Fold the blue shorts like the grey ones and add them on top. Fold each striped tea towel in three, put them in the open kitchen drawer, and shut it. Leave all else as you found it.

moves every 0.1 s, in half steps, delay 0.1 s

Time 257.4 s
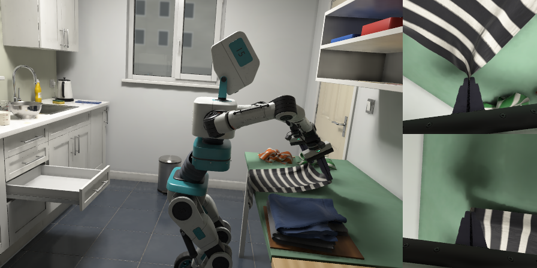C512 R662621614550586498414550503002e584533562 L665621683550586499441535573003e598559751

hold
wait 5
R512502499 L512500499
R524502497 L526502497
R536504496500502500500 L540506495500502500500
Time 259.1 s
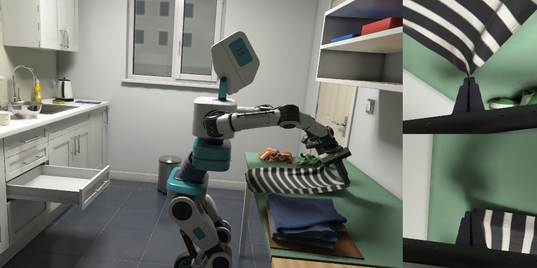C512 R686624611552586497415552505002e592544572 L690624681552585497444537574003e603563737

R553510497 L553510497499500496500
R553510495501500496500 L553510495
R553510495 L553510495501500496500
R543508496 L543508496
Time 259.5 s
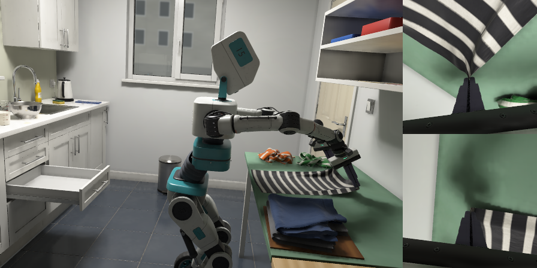C512 R697626610553584497416554505002e595552580 L702626680553585496445538574003e605565727

R530506497499500498500 L531506499
R518502497 L516502499
R506500500 L506500500
hold
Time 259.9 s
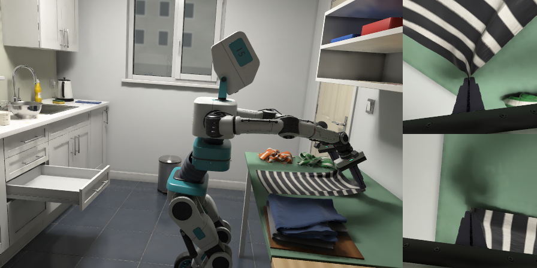C512 R702627610554584497416554505002e597556585 L706627680554584497445538574003e606566722

hold
hold
R496490499499500498500 L494490502499498498500
R489480499 L488480501499496496500e499482525
R485468498501498496500 L482468501497496497500
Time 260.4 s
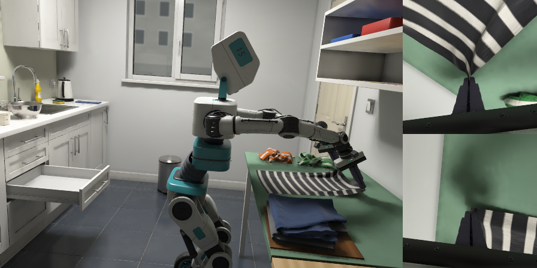C512 R701626610555583497417555505002e596554582 L705625680555583497445539574003e606564725

R480462497501498496500 L477462500497496497500
R479460498501498496500 L475460501499496496500
R477462498499498496500e484456473 L473462501498496494500
R470470498498500494500 L468470503496496495500
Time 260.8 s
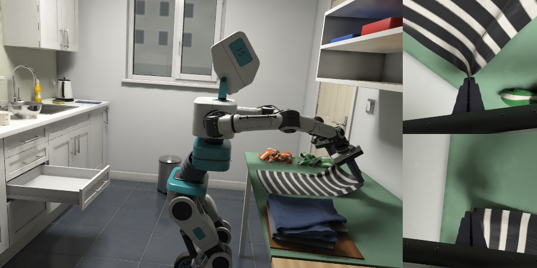C512 R697617610558581498419558504002e593545575 L700617680558581498444542571003e604560733

R463476502500500494500 L461478503496494495500
R461482503500500494500 L459480503496494495500
R460482499500500494500 L459482503496496493500
R461482501500500494500 L457482504496496493500
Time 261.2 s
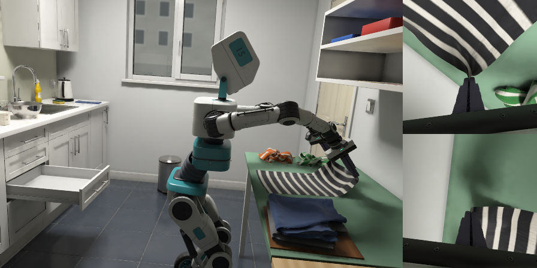C512 R689612610562578497422562503002e588537568 L692612681562578498444547568003e602558742

R461482501500500494500 L457482502496496495500
R461484501498500494500e480484473 L459484501496496495500
R461486501498500494500e482498468 L459488501494494495500
R459494503501500496500 L457496502494494495500
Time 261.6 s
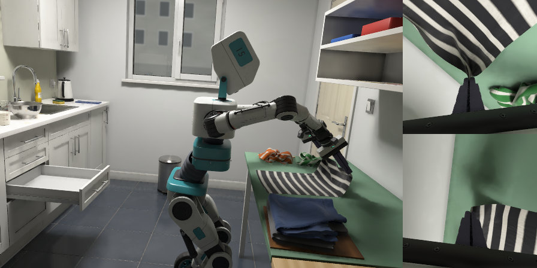C512 R680609610566575497425566503002e584533561 L683608681567575497444552565003e599557748

R459504501501500496500 L455504503494494495500
R459508501498500494500 L455510503494494495500e488504524
R457510502499500496500 L455510503494494495500e490502517
R457510502501500496500 L455508503495494497500
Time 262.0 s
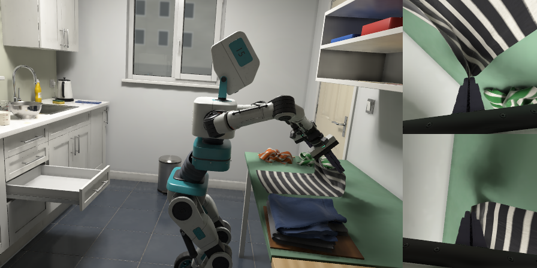C512 R671609610569572497428569503002e581533557 L673609682570572497444557560003e597558753

R458510500501500496500 L455510503493494498500
R459508501499500496500 L457508502493494496500
R457510502499500496500e495498489 L457510502494494495500
R459514501500500494500e495500489 L457516504495494497500
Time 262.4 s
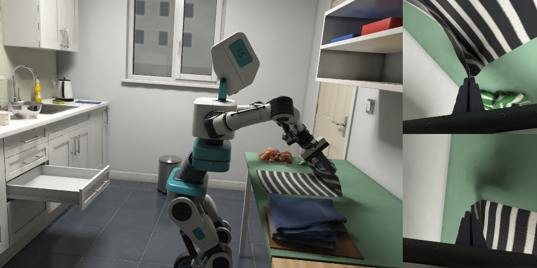C512 R662611610572570497430572503002e578533553 L663611682572569496443562554003e595560757

R461520501 L459520501495494497500
R463524500499500496500 L461524501495496497500
R463524500499500496500 L461524501494496495500
R463526500 L461526503494494495500
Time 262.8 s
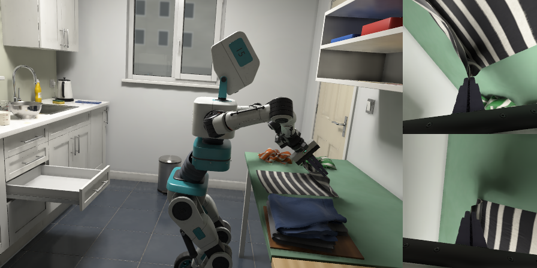C512 R653615610574567497433574503002e578536550 L654615682574567497443565550003e593564759

R465526500499502496500 L463526502495494497500
R465526500 L463526500493496498500
R463528502501500496500 L463528500493496498500
R465530502 L463530500494494500500
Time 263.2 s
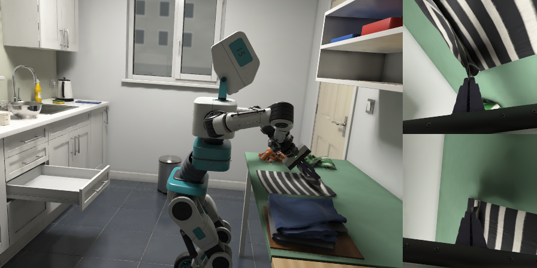C512 R645621611576565496435576503002e579540549 L646621683576565496443569545003e592569760

R467532501e507518502 L465532502496494499500
R469534501e510516505 L467534501496494499500
R469532501 L469534501494496500500
R473528500 L475526501494496502500
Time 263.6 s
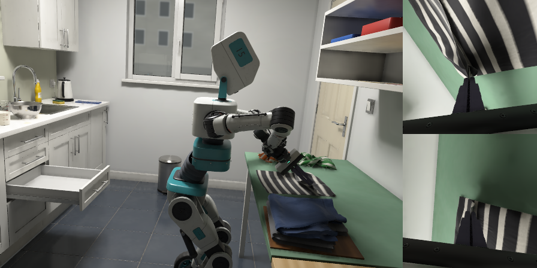C512 R638628611577564497436577503002e580545550 L638628683577564497442571539003e592574759

R482520501 L480520502
R490510501 L487510499498498501500
L496504499
hold
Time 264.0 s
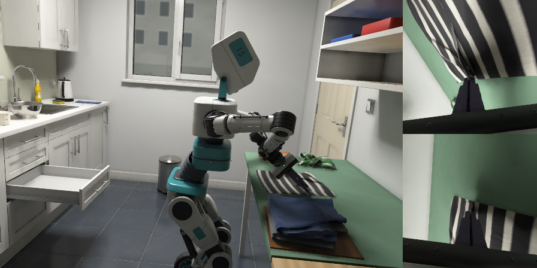C512 R634631611577564497436577503002e581547550 L634631683576564497441572537003e591577759

hold
R502500499500500500510 L502500499500500500510
R504500501500500500520e498508494 L504500499500500500519
R504500501e498510494 L504498499
R504502499e499504498 L504498499
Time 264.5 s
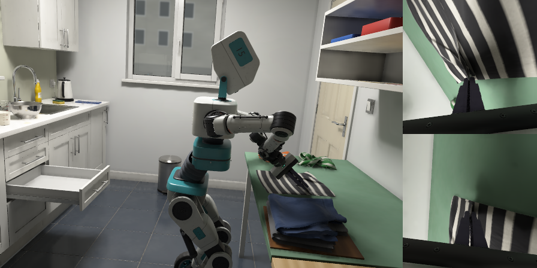C512 R635632611576565497435576503022e581548549 L635632683576564497441572537003e591577759

R502500499e500500500
Re500500500
hold
hold
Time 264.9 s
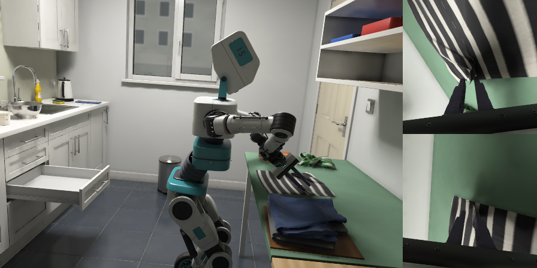C512 R635632611576564497436576503022e581548549 L635631683576564497441572537022e591576759

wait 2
R488492501 L486492502
R474484503 L471484502
R458476506 L459476503
R450472506499500502503 L452472506501500502504
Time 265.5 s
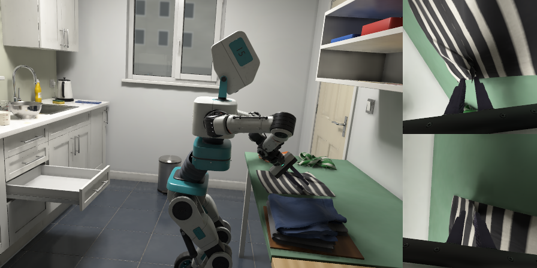C512 R631629611576564497436576503022e580547549 L631629683576564497441572536022e591576759

R453470503499500513500 L454470505499496511500e509482495
R457472502500500523507 L459472501496492524507
R459474501500498529500 L462474498494490531500
R459474501499498532510e470448490 L462474498494490531503
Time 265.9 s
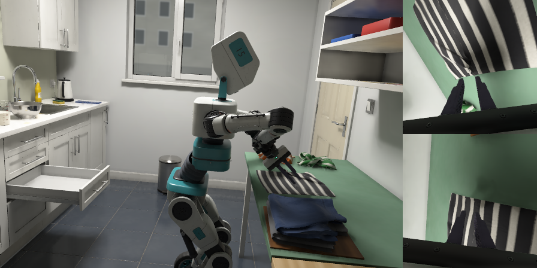C512 R621623612568573497427568503028e575540546 L621623684568573498432565533029e593572758

R457472504501498531500e471452492 L462474498494490531500
R457472504501498531503e471460492 L460472499494490531504
R457474502501498531500e473468491 L460474499494490531500e505466496
R457474502501498531500 L460476499496490530500e504454501
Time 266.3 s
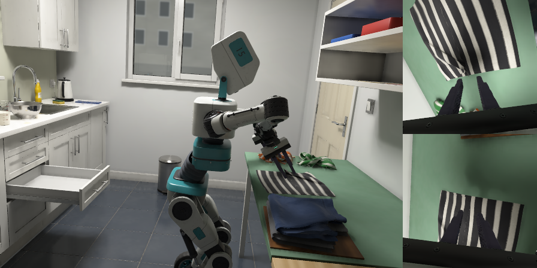C512 R612617613550587498413550501035e569531544 L613617683550587498416549525036e594566757

R459482501501498531500 L464482498497490532500
R463494500501498531500 L466494497497490532500
R465504500501498531500 L468504499499490532500
R463508500501498531500 L470506498501490531500
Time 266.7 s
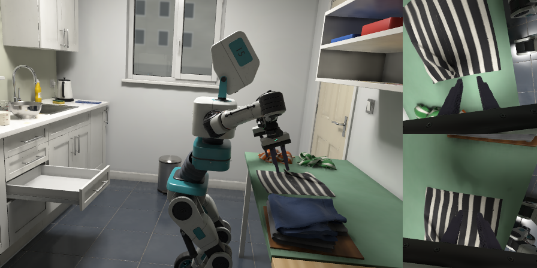C512 R603614613529596499404529500035e567529543 L605614683529596499406529517036e595562757

R463508500499498532500 L472506498501492531500
R466508499501498531500 L472508498500492529500e502494499
R473506500501498525500 L477506498499492525500e500488500
R479504500501498518500 L483502499499494519500e499490504
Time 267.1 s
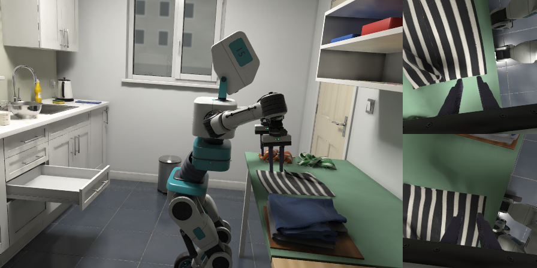C512 R595615613506600500400506498035e569531543 L599615682507600500401507510036e595561756

R488502501 L492502500499496511500e499494502
R496502501499500504500 L498502501
R500500500
hold
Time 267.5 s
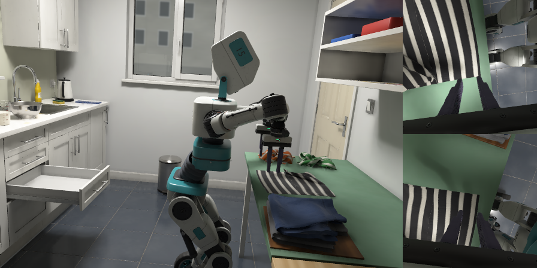C512 R593616613500600500400500497035e570531544 L597616682500600500400500508036e595561756

L502500499
L513504501
L527508499
R500500500 L543510498
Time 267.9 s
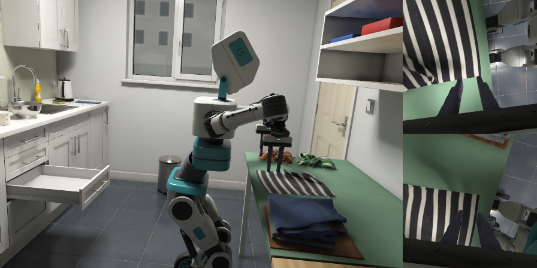C512 R593616613500600500400500497035e570531544 L599616682500600500400500508036e595561756

L553512497
L557514496
L557514496
L560514497
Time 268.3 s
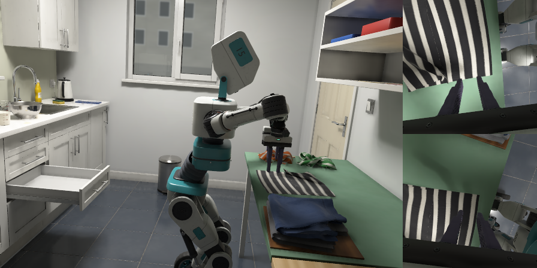C512 R593616613500600500400500497035e570531544 L611619681499600500400499508036e596563754

L558514498
L557514496
L555516497
L549524496
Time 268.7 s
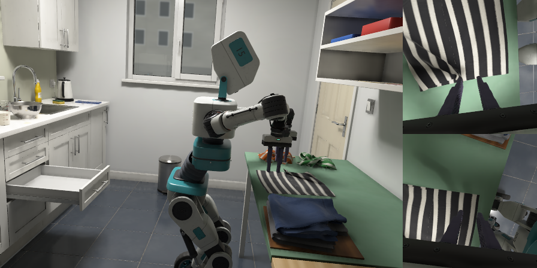C512 R593616613500600500400500497035e570531544 L623622681499600500400499508036e598565750

L538536495
L526546497
L516552497e501516496
L508546498
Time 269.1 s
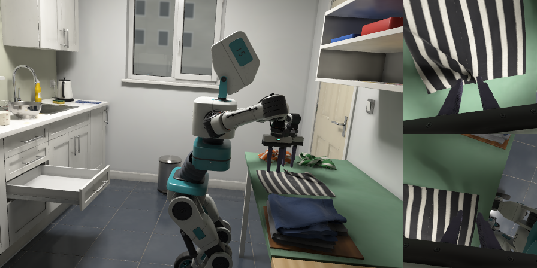C512 R593616613500600500400500497035e570532544 L631630680499600500400499508036e599568748

L502534499
L500518500
hold
hold
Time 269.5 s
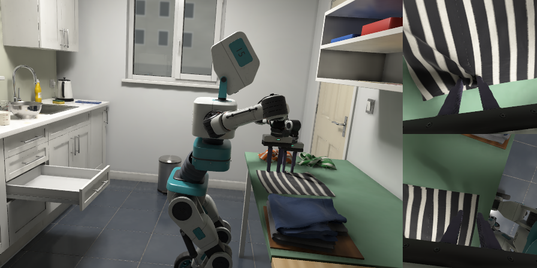C512 R593616613500600500400500497035e569532544 L631637680500600500400500508036e599570748

L500500500
L500500500500500500483
hold
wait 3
L500500500500500500497
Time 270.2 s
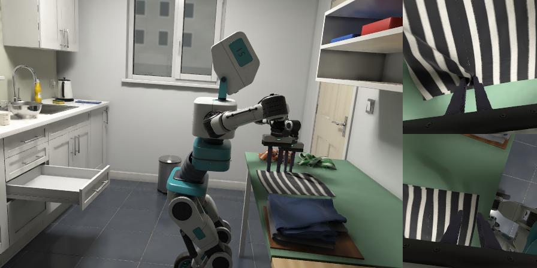C512 R593616613500600500400500497035e569532544 L631637680500600500400500508019e599570748

hold
hold
L500500500500500500492
L500500500500500500492
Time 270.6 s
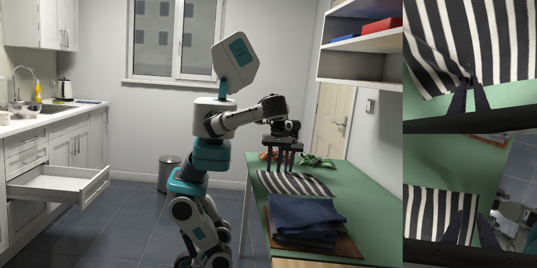C512 R593616613500600500400500497035e569532544 L631637680500600500400500508006e599570748

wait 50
L499498504
L500496508
L499494513500500500495
L500494515
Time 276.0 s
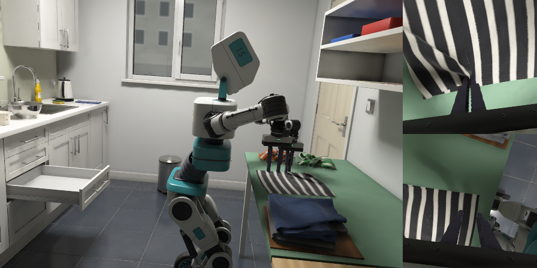C512 R593616613500600500400500497035e569532544 L631636681500600500400500508006e598570749

L501496518
L501500518
L500502515
L499502511
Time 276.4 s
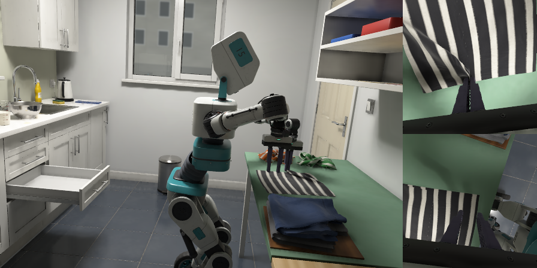C512 R593616613500600500400500497035e569532544 L631635685500600500400500508003e597570752

L500502506
hold
hold
hold
hold
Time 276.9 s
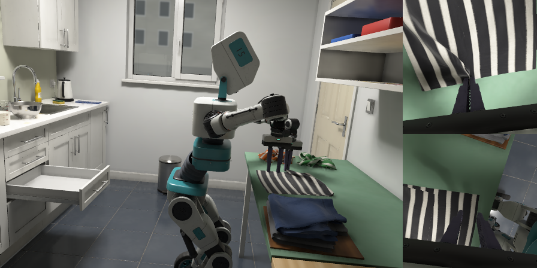C512 R593616613500600500400500497035e569532544 L631636686500600499400500508003e597570753

L501502502
hold
hold
L498502501
hold
L500502500502500499517
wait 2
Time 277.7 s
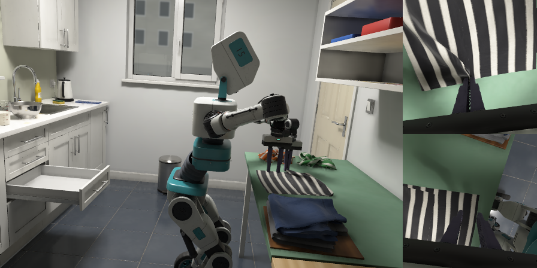C512 R593616613500600500400500497035e569532544 L631636686500600500400500508003e597570753

hold
hold
hold
hold
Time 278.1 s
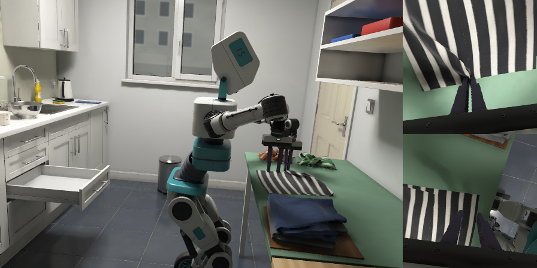C512 R593616613500600500400500497035e569532544 L631636686500600500400500508020e597570753

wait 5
L500498500
hold
hold
hold
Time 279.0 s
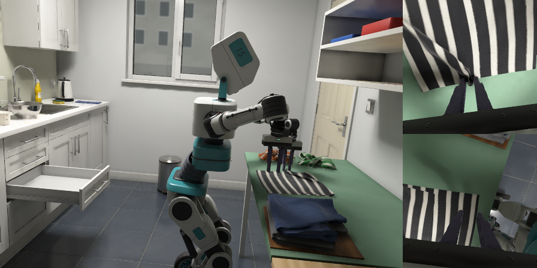C512 R593616613500600500400500497035e569532544 L631636686500600500400500508020e597570753

L498486501
L496470501500500500504
L496454501
L492448500500500500506
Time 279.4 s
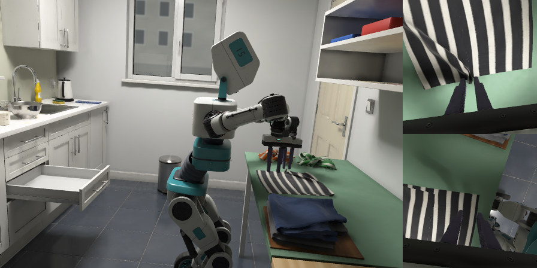C512 R593616613500600500400500497035e569532544 L631630686500600500400500508020e597567753

R499506496 L474460497
R498510492 L455480496500502500508
R497512488 L444492495
R497512488500498500500 L442496494501502502503e495494510
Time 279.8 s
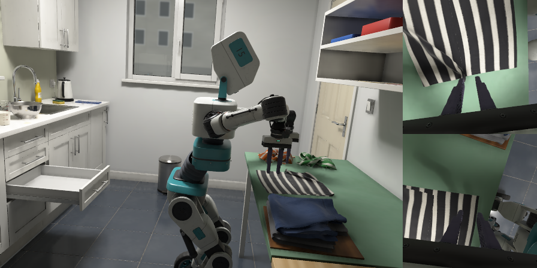C512 R593617612500600500400500497035e569533542 L622624685501600500400501509028e596565755

R497514488 L440498492e496494507
R497514488 L440500492e496498507
R497514488 L440498494498502501500
R497514488 L440498494498502501505
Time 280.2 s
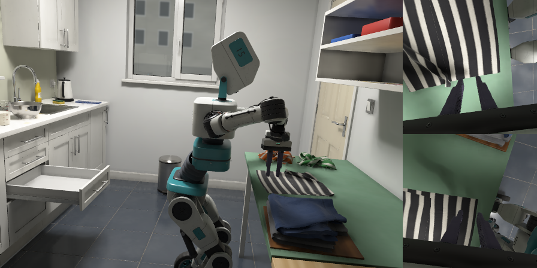C512 R592620609500600500400500497035e568535540 L609624684501600500400501510031e594565757

R497514488500498500500 L440498492501502502500
R497516490 L442502494
R496528493e501506498 L453518495501502502500
R497542497 L466538497
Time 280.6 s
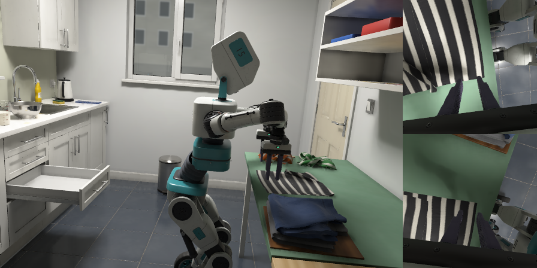C512 R591625607500600500400500496035e567537539 L597625683500600500401500511036e594566757

R500552500 L477552498
R500554500 L483554499
R500546500 L492546500
R500536500 L496536501
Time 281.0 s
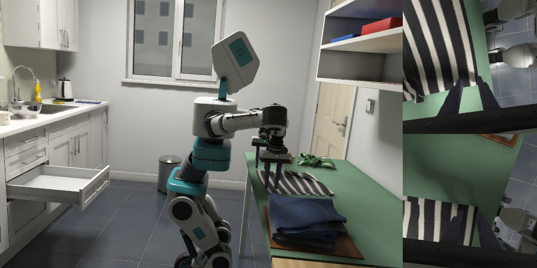C512 R591636607499600500400499496035e570541540 L593636682500600500401500511036e594572757

R500520500 L500520500
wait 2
R500504500500500500494 L502504499500500500492
R502504501500500500490 L502504499500500500490
L504504499500500500490
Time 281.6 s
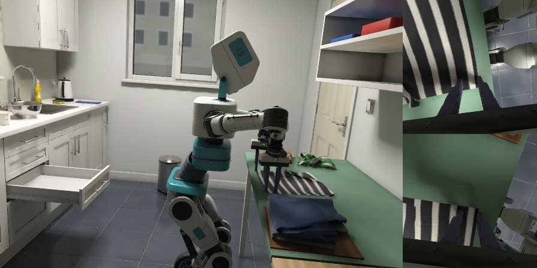C512 R591638607500600500400500496035e571542540 L593638682500600500401500511036e593573757

R504504501500500500490
R504504501500500500490 L506504498
R504504499500500500490 L504504499500500500490
R504504499500500500490 L504504501500500500490
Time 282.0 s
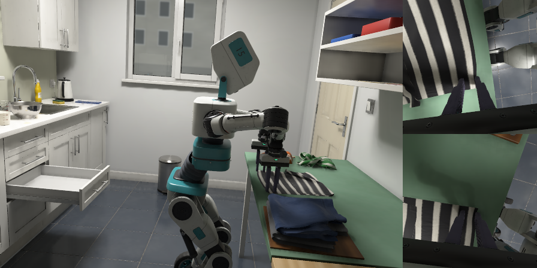C512 R592638607500600500400500496025e571543540 L594638682500600500401500511018e593573757

R506504500500500500490 L504504501500500500491
R504504501500500500492
R504502501502500499492 L504504499500500500495
L506504500
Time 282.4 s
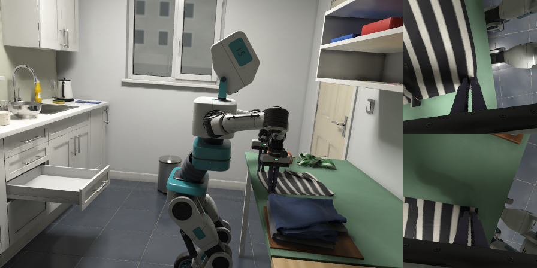C512 R592638607500600500400500496006e571543540 L594638682500600500401500511000e593573757

R504504499500500500495
hold
hold
R504490499500500500507 L506490500500500500507
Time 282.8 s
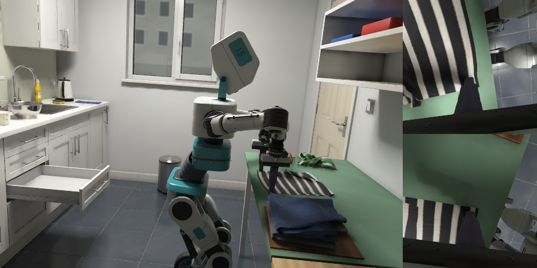C512 R592638607500600500400500496000e571543540 L594638682500600500401500511000e593573757

R504478499500500500521 L506478500500500500521
R504478501 L504480499
R504488501500500500537 L501490498500500500539
R506496500 L504496499
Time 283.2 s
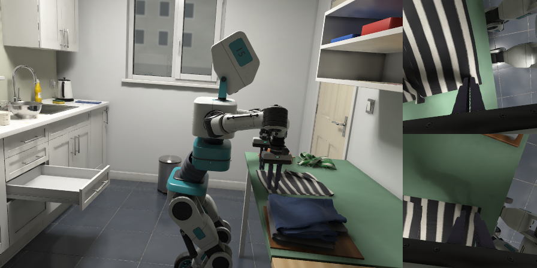C512 R593634607500600500400500496038e570541540 L595634682500600500401500511025e594571757

R506498500500500500518e501492504 L506496498500500500531
R506498500 L506496498
R506496500 L504498499
R502498499 L502498499
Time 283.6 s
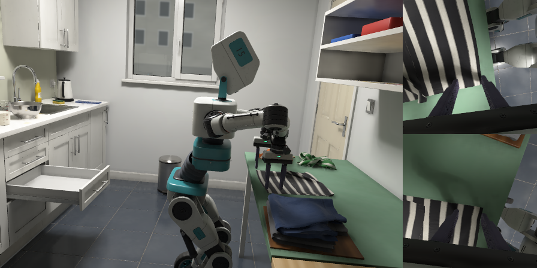C512 R595634607500600500400500496056e571540541 L596634682500600500401500511056e594571757

hold
hold
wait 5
R498508501 L500508500
R498514501 L500514500
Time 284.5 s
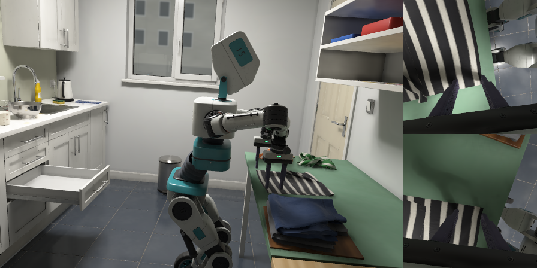C512 R595634607500600500400500496056e571540541 L596634682500600500401500511056e594571757

R500516500 L500516500
R502514499 L500514500
R500514500 L500514500
R500514500 L500514500
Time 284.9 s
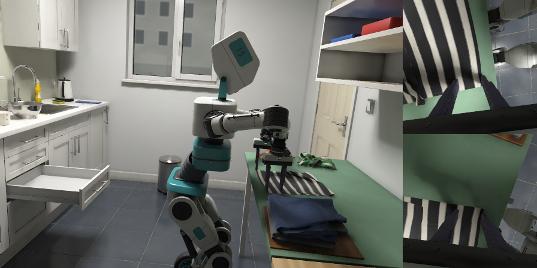C512 R595637607500600500400500496056e572542541 L596637682500600500401500511056e594573757

R500510500 L500510500
hold
L500506500500500500500
hold
R500506500500500500493 L500506500500500500493
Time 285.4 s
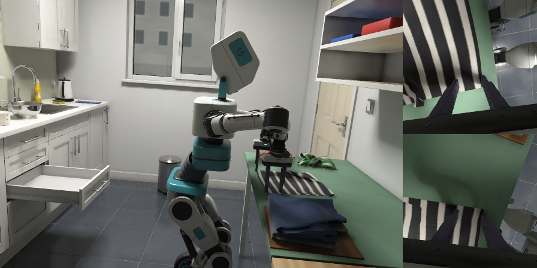C512 R595638607500600500400500496056e572542541 L596638682500600500401500512056e594573757

hold
hold
R500506500500500500504 L500506500500500500504
R500506500500500500504
hold
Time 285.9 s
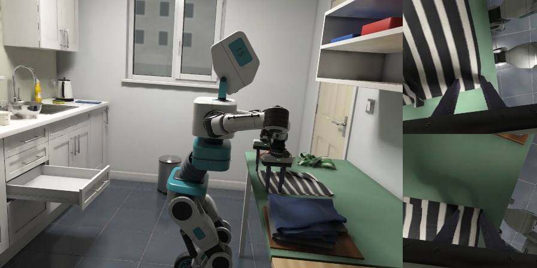C512 R594638607500600500400500496050e572542541 L596638682500600500401500512050e594573757

R502506499500500500504 L502506499500500500493
hold
hold
L500506500500500500504
hold
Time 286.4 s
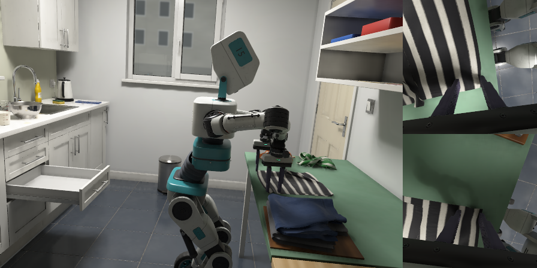C512 R595638607500600500400500496045e572542541 L596638682500600500401500512044e594573757

hold
R500506500500500500504 L501506502500500500494
hold
hold
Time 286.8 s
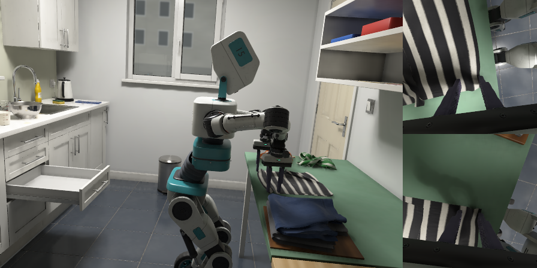C512 R595638607500600500400500496040e572542541 L596638682500600500401500512045e594573757

R500506500500500500490
R500506500500500500497
R499506498501500502509
hold
